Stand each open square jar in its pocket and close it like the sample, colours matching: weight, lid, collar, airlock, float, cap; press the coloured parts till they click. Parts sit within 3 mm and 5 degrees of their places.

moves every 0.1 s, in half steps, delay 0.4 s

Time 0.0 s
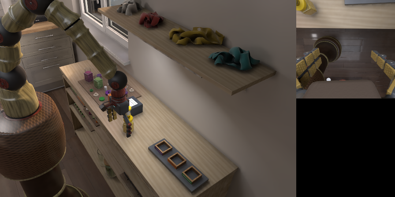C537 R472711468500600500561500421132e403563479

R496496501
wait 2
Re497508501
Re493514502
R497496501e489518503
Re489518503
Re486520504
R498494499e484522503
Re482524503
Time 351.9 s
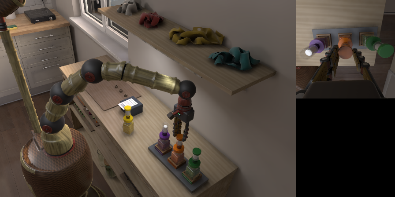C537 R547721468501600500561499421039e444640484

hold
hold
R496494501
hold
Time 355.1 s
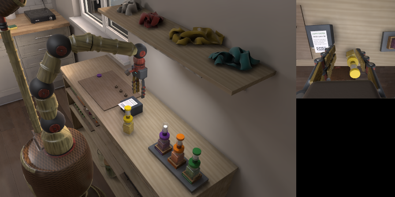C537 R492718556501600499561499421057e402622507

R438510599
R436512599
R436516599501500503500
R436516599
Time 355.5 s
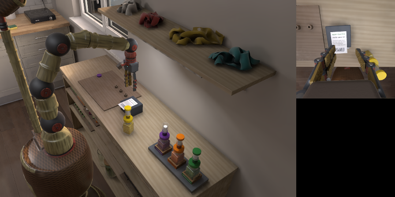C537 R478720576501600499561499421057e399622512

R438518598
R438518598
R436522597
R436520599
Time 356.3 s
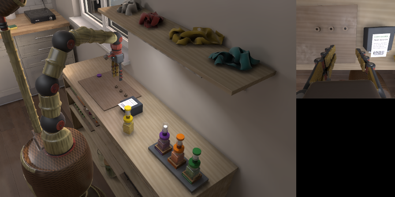C537 R452728617500600499561499421057e400627530

R436520597
R438522598
R438522598
R438522599
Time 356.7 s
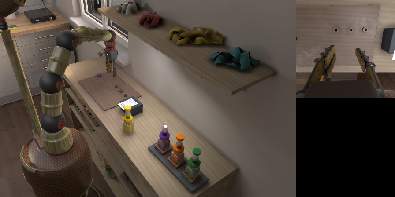C537 R439733638500600499561499421057e399632543

R438520598
R440524592
R444526587
R452530577
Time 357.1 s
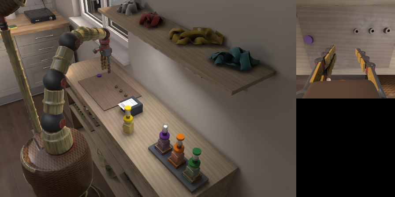C537 R426738658500600499561499421057e397640558

R458532568
R464538558
R467542550
R472550539
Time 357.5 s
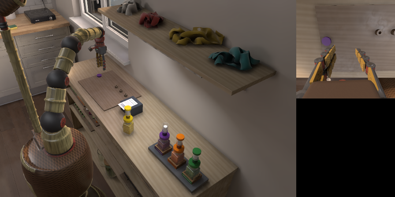C537 R414743677500600499561499421057e394652573

R479552531
R487548519
R493540508
R497528501
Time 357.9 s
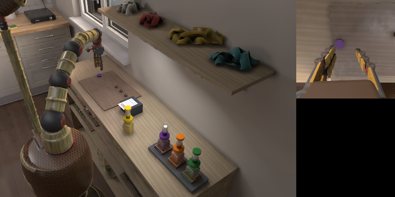C537 R407752689500600499561499421057e391664584

R499516497
R499504497
hold
hold
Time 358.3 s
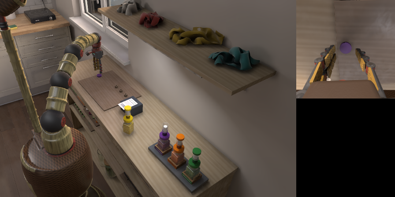C537 R405762693500600500561500420057e390671590

hold
hold
hold
R503494492
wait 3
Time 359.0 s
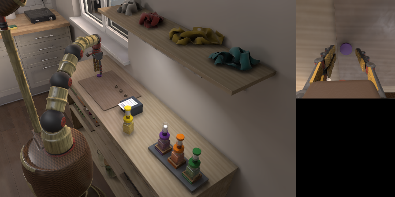C537 R404764693500600500561500421057e390672590

R499510496
R499522496
R497530495
R499526497500500500471
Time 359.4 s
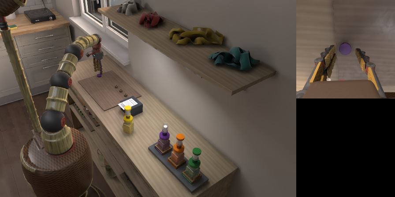C537 R405763692500600500561500421057e391672589

R499520497
R499512497
hold
hold
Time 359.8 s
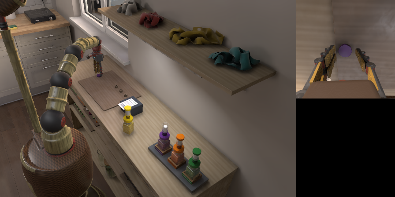C537 R405768692500600500561500421057e391673590

hold
hold
hold
hold
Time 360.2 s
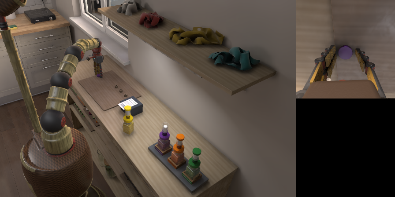C537 R404771693500600500561500421053e391674591

hold
R501480496
R502464494
R503442491
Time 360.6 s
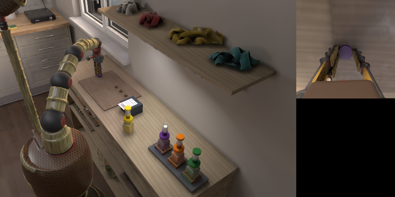C537 R404771692500600500561500421040e391674591

R505432485
R511428478
R516434470
R523438461
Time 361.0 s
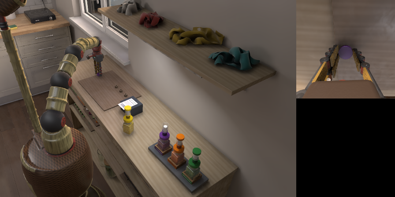C537 R405767692500600500561500421039e391673590

R528440452
R533446444
R536450436
R542456430
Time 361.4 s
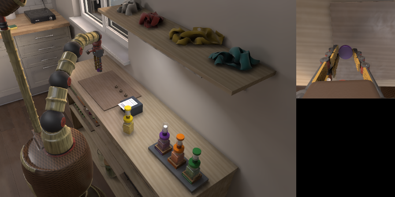C537 R407754688500600500561500421039e391666586

R546460425
R550466418
R555468411
R559472404
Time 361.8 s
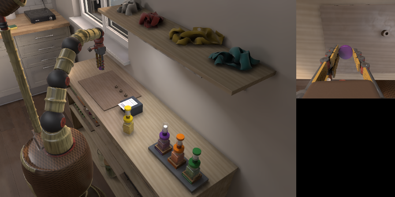C537 R414744677500600501561501421039e393654576

R562470401
R560470400
R560470400
R562470402
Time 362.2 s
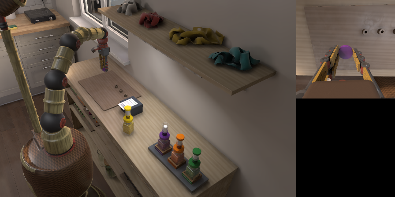C537 R425738660500600501561501421039e396643563

R562472401
R562470401
R562470401
R562470401
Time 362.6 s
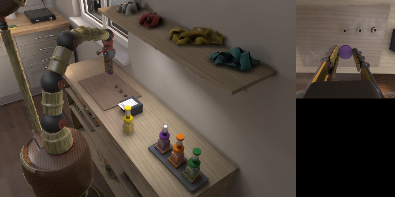C537 R437733640500600501561501421039e398634548

R560474400
R560474400
R563476399
R563478399
